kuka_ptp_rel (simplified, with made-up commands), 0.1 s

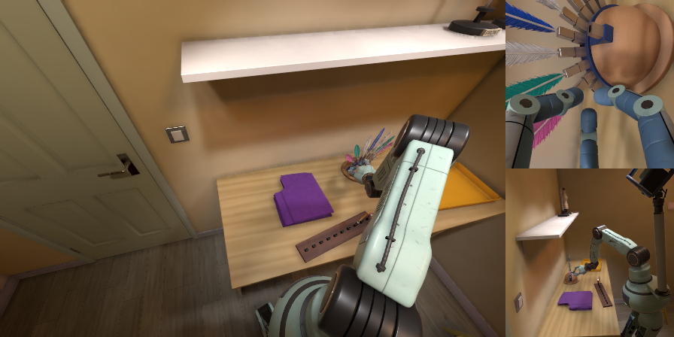R joints 59 61 99 -29 -47 -157, 401 -560 123, 69 -53 -49, -29 42 -86, 15, tips 0 -16 145, 13 6 146, -14 7 145. Torso joints 304. Base. Camera 42 179 834, 60 -26 -76, -40 -92 0

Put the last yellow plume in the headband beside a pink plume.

PTP_REL {A1 2.58, A2 -0.87, A3 1.96, A4 -5.41, A5 -1.07, A6 3.95}
GRIP(19.2)
